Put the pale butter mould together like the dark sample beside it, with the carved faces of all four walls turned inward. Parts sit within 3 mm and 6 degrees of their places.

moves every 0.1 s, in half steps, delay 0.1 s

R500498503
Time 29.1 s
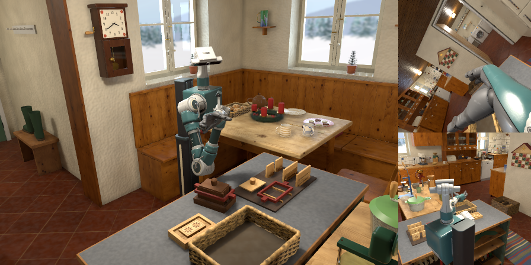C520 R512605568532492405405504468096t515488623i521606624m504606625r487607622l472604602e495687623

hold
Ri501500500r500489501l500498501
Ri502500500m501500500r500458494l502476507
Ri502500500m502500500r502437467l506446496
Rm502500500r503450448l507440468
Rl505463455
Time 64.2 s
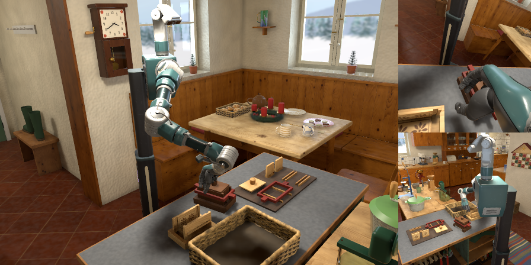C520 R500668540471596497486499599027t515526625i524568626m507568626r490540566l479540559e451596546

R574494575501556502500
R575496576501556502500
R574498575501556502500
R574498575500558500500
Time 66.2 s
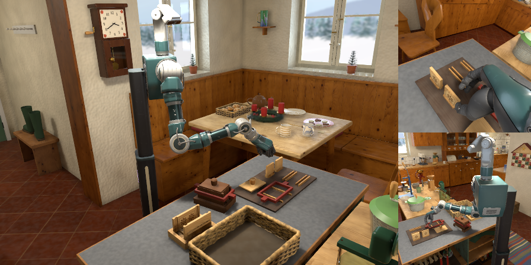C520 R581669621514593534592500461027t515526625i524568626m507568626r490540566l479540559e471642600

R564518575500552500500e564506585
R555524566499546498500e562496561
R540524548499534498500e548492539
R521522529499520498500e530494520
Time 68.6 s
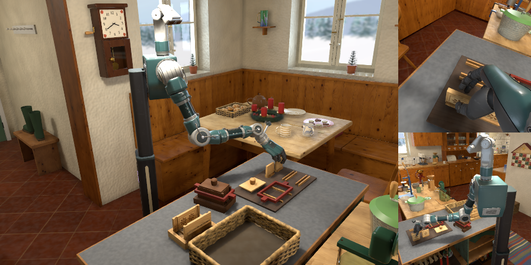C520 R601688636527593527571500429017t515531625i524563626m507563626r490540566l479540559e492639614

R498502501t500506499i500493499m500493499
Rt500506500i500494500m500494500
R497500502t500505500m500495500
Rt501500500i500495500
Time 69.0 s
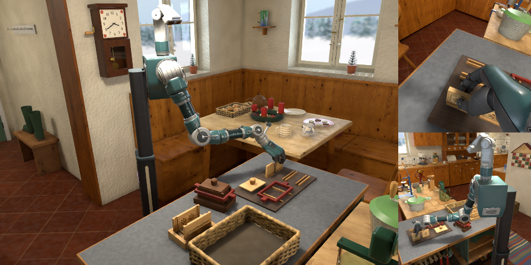C520 R601689636527593527571500429008t515535625i524558626m507557626r490540566l479540559e492639614

Rt500503499i499499500
Rt501509497i499498499m499496498r500500499l500500499
Rt501514495i499497498m499495497r500500497l500500497
Ri499495498m499494497
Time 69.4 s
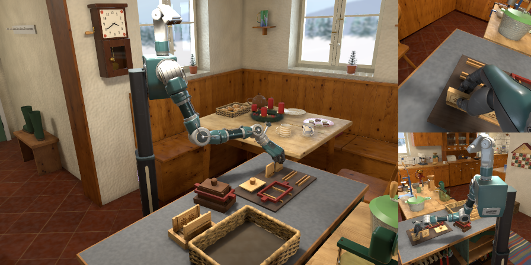C520 R601689637527593527571500429006t515536624i524557625m506557626r490540565l479540558e492639614

R497486500t501512496r500500497l501500498
R497464500i499494498r500500497l501501498
R496436498l500500498
R490412493498502501500r500500497l500500498
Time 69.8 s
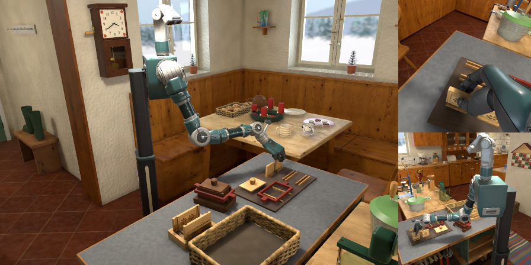C520 R601682636527593526571500429006t515536624i524557625m506557625r490540561l479540555e491639613

R479406481498508501500r500500497l500500498
R464414464500514500500e484500475
R448434449500518500500r500501497l500501498
R435460434500522500500
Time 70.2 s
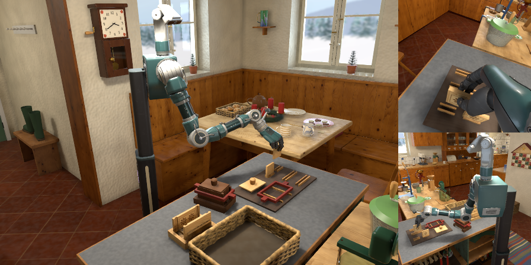C520 R594664629529593524564499423005t515536624i524557625m506557625r491540558l479540553e487639608

R427484430500524500500
R424496426500526500500r499501499l500501499
R424500426500526500500e437506471
R426500425498528501500e438504473
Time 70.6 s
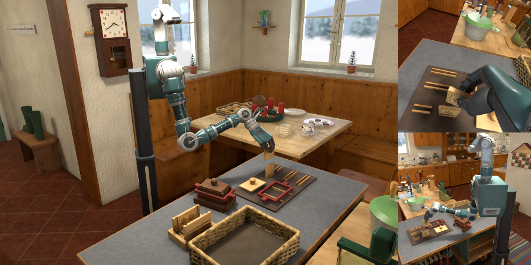C520 R579662613533592518549500413005t515536624i524557625m506557625r490542556l478542551e473642603

R426500425498528501500t500511497r500502499e439502477
R424502426501526502500
R424500426500526500500
R424500426498526501500
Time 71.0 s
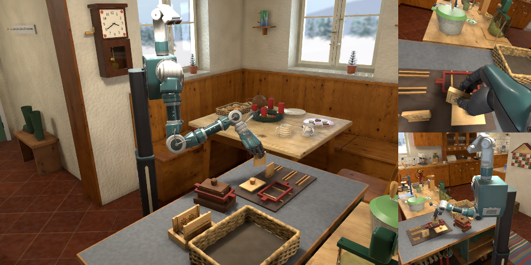C520 R563662596536593512531500405006t514536624i524557625m506557626r490543556l478542551e459642599

R427500427498526501500e439492485
R427500427500526500500e441488486
R426500425500528500500e440488492
R425500428500528500500e442488495
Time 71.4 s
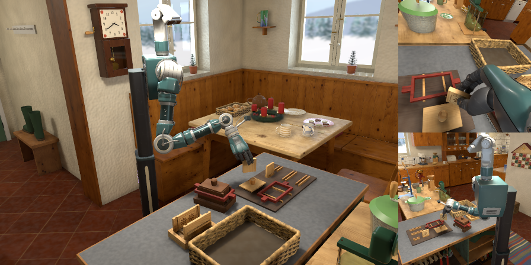C520 R547662580538593505511500401006t514536624i524557625m506557626r490543556l478542551e446640597

R425500428498526501500e445486496
R425500428498526501500e449486498
R425500428500526500500e449476480
R427500427500526500500e449468468
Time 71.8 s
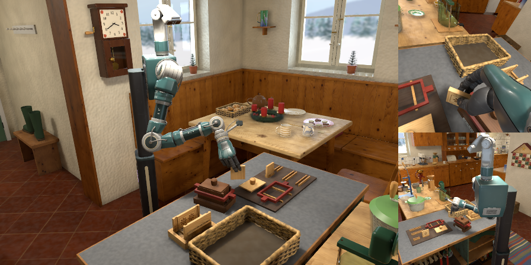C520 R531662564538593497492500400006t514536624i524557625m506557626r490543556l478542551e433636595

R429498426498526501500e455472479
R428500429498526501500e460480497
R427500430500528500500e461476491
R427500430500528500500e460466475
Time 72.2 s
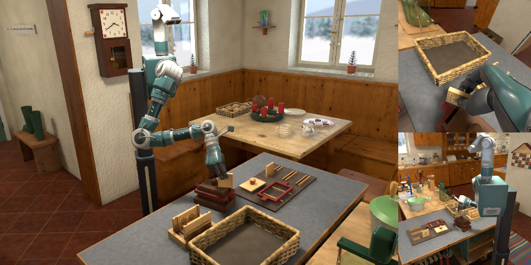C520 R516662547537593490473501404006t514536624i524557625m506557626r490543556l478542551e423630592

R427498427498526501500e464468477
R429500426500526500500e473480493
R428500429500526500500e478486501
R429500430498526501500e483488500
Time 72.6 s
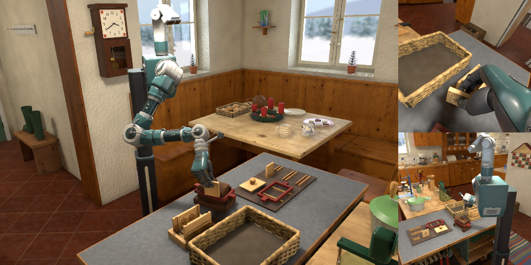C520 R500662531534593484455501411006t514536624i524557625m506557626r490543556l478542551e416625590

R429498430498526501500e488490497
R428498429500526500500e491490494
R428500429500526500500e496490491
R431502429498526501500e499492488
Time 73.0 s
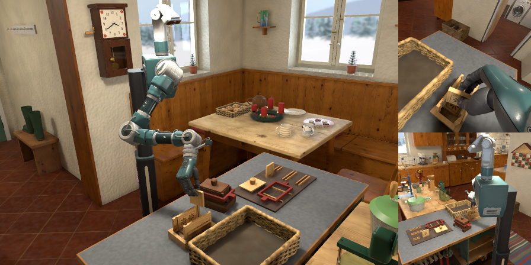C520 R482662512530593477436501423006t514536624i524557625m506557626r490543556l478542551e413622589

R440504437498524501500e502494486
R452506451500518500500
R466506467500514500500
R480508482498508501500
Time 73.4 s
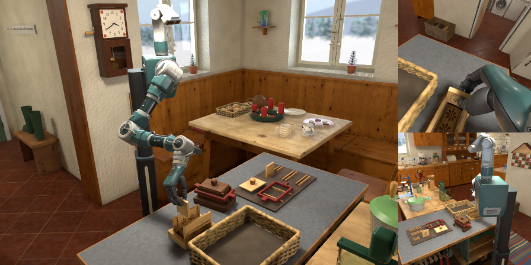C520 R473663502527593474428501431006t514536624i524557625m506557626r490543556l478542551e414622587

R491508494498504501500
R497506500
hold
R501500502
